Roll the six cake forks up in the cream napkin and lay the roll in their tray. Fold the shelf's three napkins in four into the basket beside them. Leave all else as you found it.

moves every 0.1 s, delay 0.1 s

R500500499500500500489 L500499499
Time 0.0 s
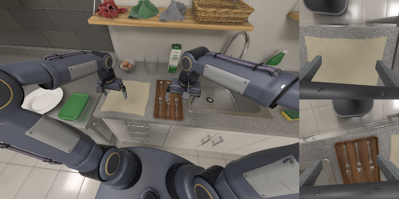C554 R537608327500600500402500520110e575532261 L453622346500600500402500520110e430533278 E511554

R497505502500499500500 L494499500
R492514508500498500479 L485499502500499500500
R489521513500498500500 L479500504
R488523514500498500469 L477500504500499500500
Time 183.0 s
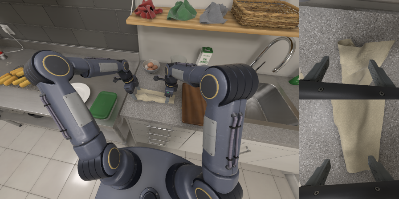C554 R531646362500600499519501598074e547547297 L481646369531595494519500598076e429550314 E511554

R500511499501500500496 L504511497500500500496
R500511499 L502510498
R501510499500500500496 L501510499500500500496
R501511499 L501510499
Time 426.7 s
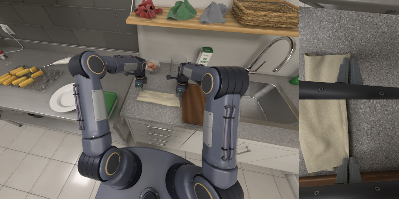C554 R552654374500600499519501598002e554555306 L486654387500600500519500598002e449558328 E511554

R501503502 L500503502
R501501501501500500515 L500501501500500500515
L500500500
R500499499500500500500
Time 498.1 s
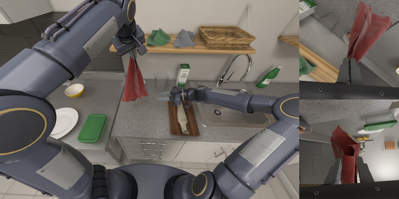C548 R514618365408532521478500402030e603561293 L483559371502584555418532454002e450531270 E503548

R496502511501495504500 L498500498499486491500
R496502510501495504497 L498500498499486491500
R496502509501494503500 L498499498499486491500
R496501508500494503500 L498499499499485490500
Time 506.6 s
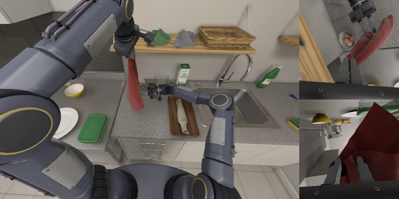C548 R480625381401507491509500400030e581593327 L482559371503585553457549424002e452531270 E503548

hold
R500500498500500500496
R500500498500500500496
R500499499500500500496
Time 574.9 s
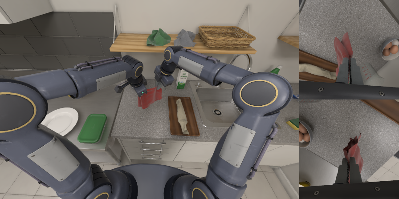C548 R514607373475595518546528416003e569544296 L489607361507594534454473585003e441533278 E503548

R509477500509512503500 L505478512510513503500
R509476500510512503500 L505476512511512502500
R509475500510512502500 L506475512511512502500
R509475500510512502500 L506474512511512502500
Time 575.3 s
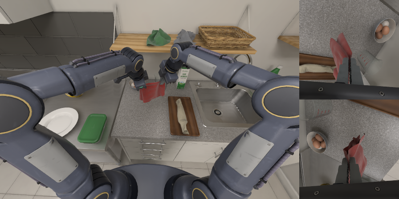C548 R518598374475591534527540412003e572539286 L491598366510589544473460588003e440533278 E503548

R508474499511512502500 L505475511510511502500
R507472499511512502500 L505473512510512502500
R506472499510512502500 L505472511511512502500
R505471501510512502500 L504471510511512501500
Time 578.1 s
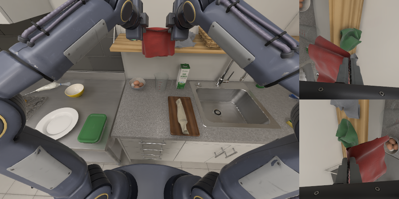C548 R523534382487546588498588453003e571533269 L495534383525546585502412547003e437533273 E503548

hold
hold
hold
hold
hold
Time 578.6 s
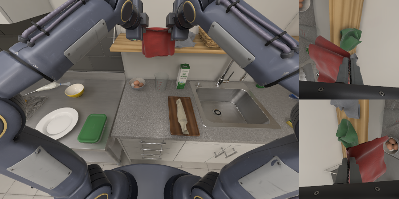C548 R523534382487546588498588453003e571533269 L495534383525546585502412547003e437533273 E503548

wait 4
B500497500
B500490500
B501479500
B501467500
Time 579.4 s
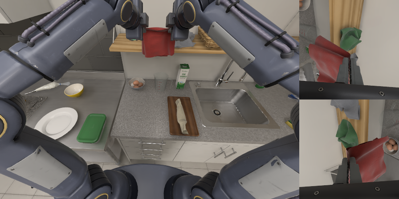C548 R523534382487547588498588453003e571533269 L495534383525546585502412547003e437533273 E503548

B502457500
B502448500
B502441500
B502437500
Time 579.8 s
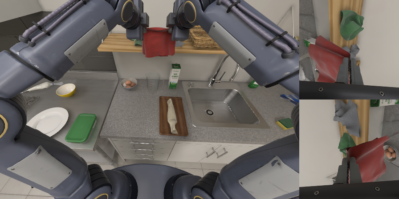C548 R523534382487547588498588453003e569533269 L496534383525546585502412547003e435533273 E503548

B503433500
B503432500
B502434500
B502435500
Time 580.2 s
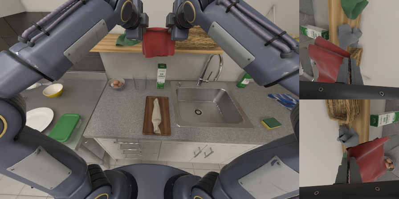C548 R523534382487546588498588453003e567533269 L495534383525546585502412547003e433533273 E503548

B502442500
B502449499
B501458499
R495499499 B501466500
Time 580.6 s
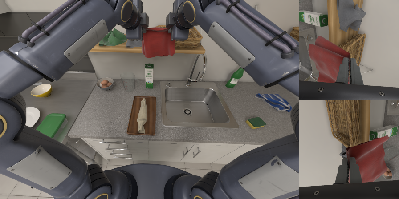C548 R523534382486546588498588453003e568533269 L495534383524546585502412547003e434533273 E503548

B501477501
B501488500
B502492500
B507482500
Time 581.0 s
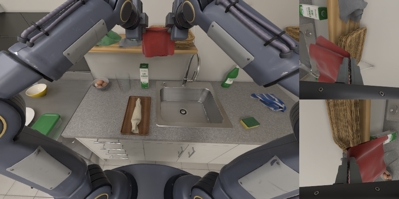C548 R523534382487546588498588453003e570533269 L495534383524546585502412547003e436533273 E503548

B514467501
B518457500
L510500501 B518457500
B514464500
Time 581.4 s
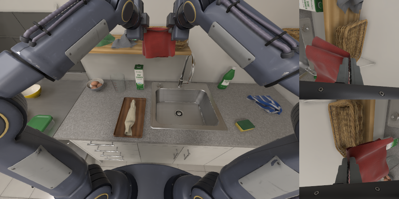C548 R524534382487547588498588453003e568533268 L496534383525546585502412547003e435533272 E503548

B508479501
hold
hold
hold
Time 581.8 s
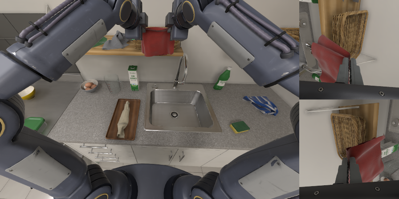C548 R522534382486546588498588453003e570533269 L494534383524546585502412547003e436533273 E503548

hold
hold
hold
hold
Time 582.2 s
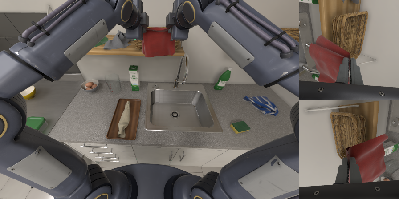C548 R523534382487547588498588453003e571533269 L495534383525546585502412547003e437533273 E503548

hold
hold
hold
hold
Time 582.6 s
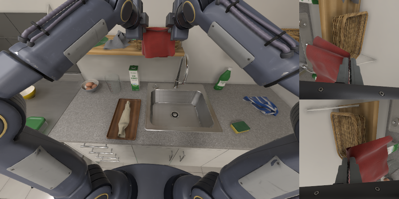C548 R523534382487546588498588453003e571533269 L495534383525546585502412547003e437533273 E503548

hold
hold
hold
hold
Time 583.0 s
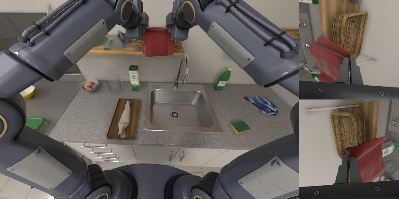C548 R523534382487546588498588453003e571533269 L495534383525546585502412547003e437533273 E503548

hold
hold
hold
hold
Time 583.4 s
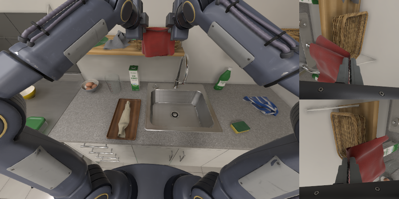C548 R523534382487546588498588453003e571533269 L495534383525546585502412547003e437533273 E503548

hold
hold
hold
hold
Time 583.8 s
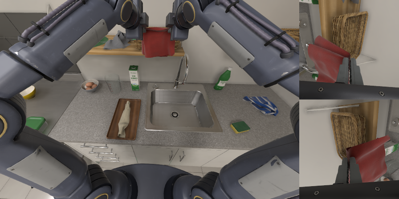C548 R523534382487546588498588453003e571533269 L495534383525546585502412547003e437533273 E503548

hold
hold
hold
hold
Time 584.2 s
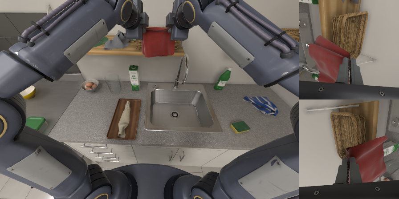C548 R523534382487546588498588453003e571533269 L495534383525546585502412547003e437533273 E503548

hold
hold
hold
hold
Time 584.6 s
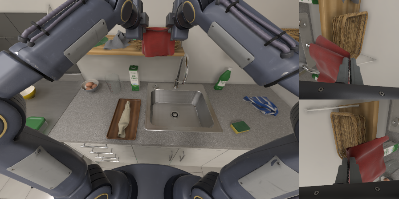C548 R523534382487546588498588453003e571533269 L495534383525546585502412547003e437533273 E503548

hold
hold
hold
hold
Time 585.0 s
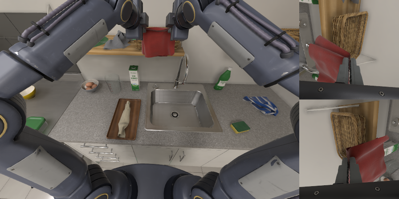C548 R523534382487546588498588453003e571533269 L495534383525546585502412547003e437533273 E503548

hold
R499488504501499500500 L499488504501500500500
R498478510502499501500 L498478510
R498475514502499501500 L497476514501500500500
R498477517502499501500 L497478517502500500500
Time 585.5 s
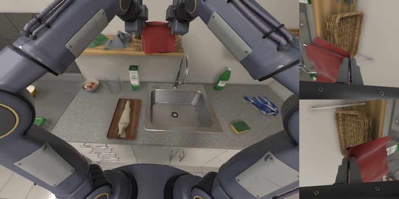C548 R522529385486545588498589454003e569534272 L495529386525545586502411546003e439533276 E503548

R498480518502499501500 L498480519503500500500
R499484520503499501500 L499484521503500500500
R500487524506499500500 L500487523506500500500
R501489527509500500500 L500489527509500499500
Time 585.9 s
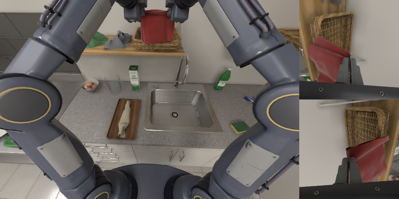C548 R522521394483542589498590457003e564536281 L494521395525543587502410543003e445535284 E503548

R502491531511500500500 L501491531511500499500
R502492534511500499500 L501492534511500499500
R502493536511500499500 L502493536511500500500
R502495537511500500500 L502495537510500500500
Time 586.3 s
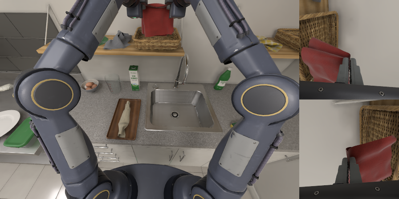C548 R522518408483529594499595470003e560539289 L494518409525529592501404530003e449538292 E503548

R503501539510500500500 L502501539509500500500
R502508541509500500500 L502508541509500499500
R502514541508500500500 L502515541508500499500
R502518537507500499500 L501518537507500499500
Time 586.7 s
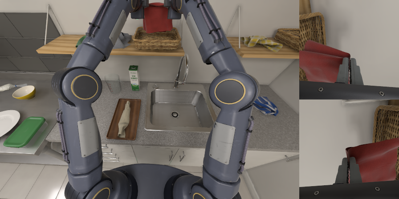C548 R523520425483517597499599483003e555547301 L495520427526517595501402517003e455545304 E503548

R502518530505500500500 L501518529505500500500
R501517523503500500500 L501517522503499500500
R501516515502501500500 L501516515502499500500
R501515510 L500515511502500500500
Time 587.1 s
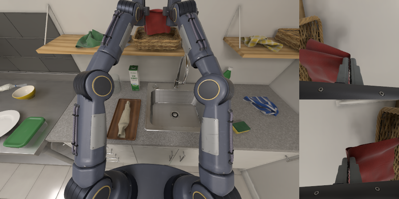C548 R524528438483511598499599489003e551556312 L496528439525511596500401512003e459554314 E503548

R500509504501500500500 L500509505
hold
hold
hold
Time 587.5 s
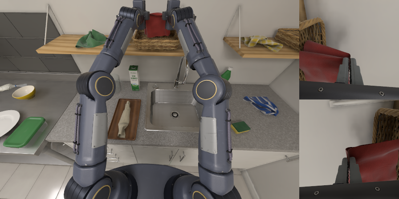C548 R524531440484510598499599490003e551558314 L496531442525510596500401510003e459556316 E503548

hold
hold
L500500498
L500500497
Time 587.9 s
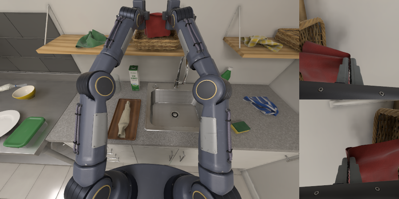C548 R524531440484510598499599490003e551558314 L496531442525510596500401510003e459556316 E503548

hold
hold
hold
hold
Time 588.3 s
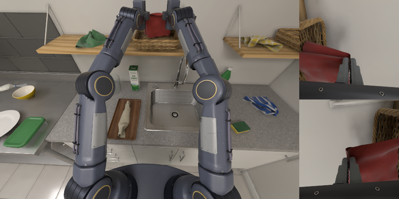C548 R524531440484510598499599490003e551558314 L496531442525510596501401510003e458556316 E503548

hold
hold
hold
hold
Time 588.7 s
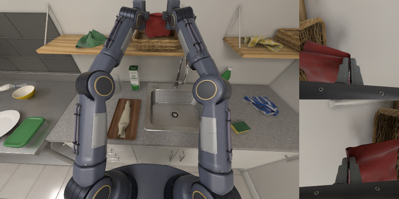C548 R524531440484510598499599490003e551558314 L496531442525510596500401510003e458556316 E503548

hold
hold
hold
hold
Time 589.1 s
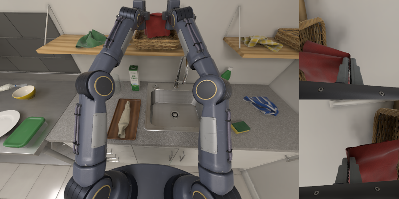C548 R524531440484510598499599490003e551558314 L496531442525510596500401510003e458556316 E503548

hold
hold
hold
hold
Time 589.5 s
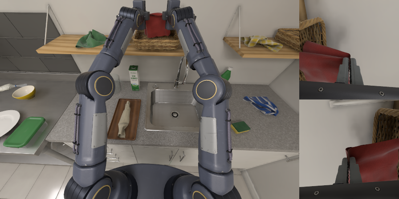C548 R524531440484510598499599490003e551558314 L496531442525510596500401510003e458556316 E503548

hold
hold
R500505495496500500500 L500505495496500500500
R500511492492500500500 L500511491491500500500
R500513489490500500500 L500513489489500501500
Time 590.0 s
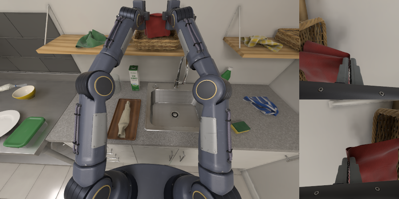C548 R524532440484512598499599487003e551558314 L496532441525512596500401513003e458556316 E503548

R499512489489500501500 L499512489490500501500
R500510489490500501500 L499511490490500501500
R499510489490500500500 L499510489490500500500
R500509489491500500500 L500509489491500500500
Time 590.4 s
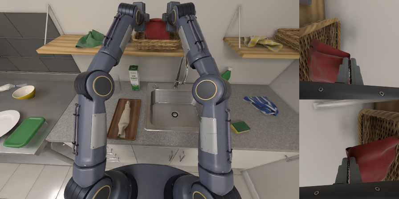C548 R524537437483527595498596473003e550558313 L496537438525527593501404528003e459555315 E503548

R499509489491500501500 L500508488491500501500
R500509488491500501500 L500508488491500501500
R500510488491500500500 L500509488491500500500
R500510487492500500500 L499510488492500500500
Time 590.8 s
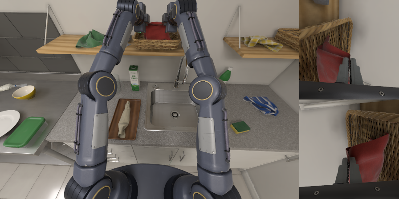C548 R523541433483539590498592460003e548559314 L496541434525540588502409540003e460556316 E503548

R499511486492500500500 L499511487492500501500
R500511484492500500500 L499512485492500501500
R499514484491500501500 L499514484491500500500
R500515483491500501500 L499515483491500500500
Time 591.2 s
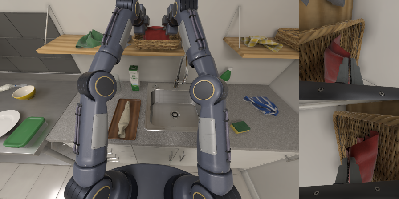C548 R523546428483550585498586449003e549557313 L496546429525550583503414551003e460554315 E503548

R500515484492500500500 L499514484492500500500
R500512485493500500500 L499512486493500501500
R500509487494500500500 L499510488494500501500
R500508490495500500500 L499507490495500500500
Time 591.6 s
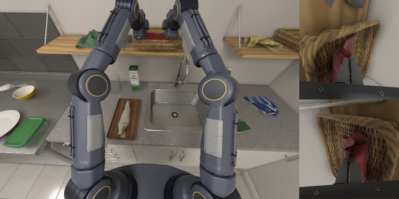C548 R523552422483559579497580440003e553554309 L495552423524559577503421561003e457551312 E503548

R500505492496500500500 L500505492496500500500
R499503495497500500500 L500503495497500500500
R499501497
hold
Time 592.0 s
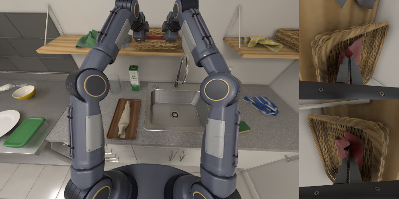C548 R523554420483564575497576435003e553553309 L495554421524564573503424566003e457551311 E503548

hold
hold
hold
R501486504507500500500 L500486504507500500500
R501472510513500500500 L500472509514500500500
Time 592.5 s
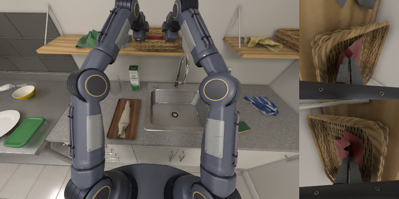C548 R523554419483564575497576435003e553553309 L495554421524564573503425566003e457551311 E503548

R501467512516500500500 L500468511517500499500
R500471513517500499500 L501471513517500499500
R501474514516500499500 L501473515516500499500
R502476515515500499500 L501475515515500499500
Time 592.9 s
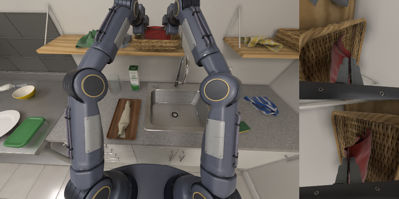C548 R523542425483547587498588452003e553552308 L495543426525547585502412548003e456549310 E503548

R501478516515500500500 L500477515514500499500
R501479516515500500500 L500479516515500499500
R501482516515500499500 L501483516515500500500
R501487517514500499500 L501487517514500500500
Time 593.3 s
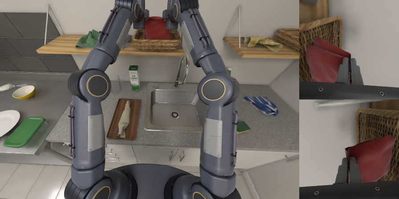C548 R523533432483528595498596472003e552554310 L496533433525528593501404528003e457552312 E503548

R501492519513500500500 L500492519513500499500
R501496520512500500500 L500497520511500499500
R501498518511500499500 L501499518511500499500
R501500513510500499500 L501500514510500499500
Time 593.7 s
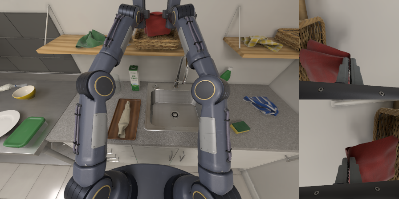C548 R524530441483510598499599490003e550560315 L496530442525510596500401511003e459557317 E503548

R501504506505500500500 L500503506505500500500
R501507500499500500500 L500507500499500500500
R500511498496500500500 L500511498496500500500
R499514497495500500500 L499514498494500501500
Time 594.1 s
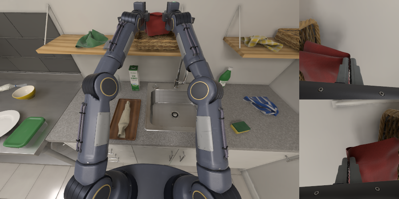C548 R524531445483503599500600497003e549564318 L496531446525503597500400503003e460560320 E503548

R500516494492501501500 L500515494492500501500
R500513490489500501500 L500514490490500501500
R500507491492500500500 L500508491492500500500
R500503495
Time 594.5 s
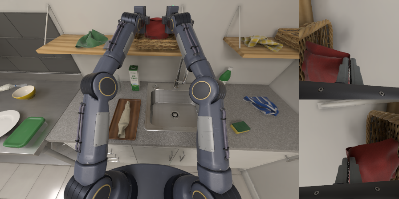C548 R524537444484514598499599485003e550562317 L496538445525514596501401514003e459559319 E503548

hold
hold
hold
L499499497
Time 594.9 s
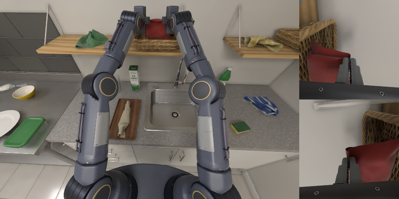C548 R524538443484517597499599483003e549562316 L496539444526517595501402518003e460559319 E503548

hold
R500500497
hold
hold
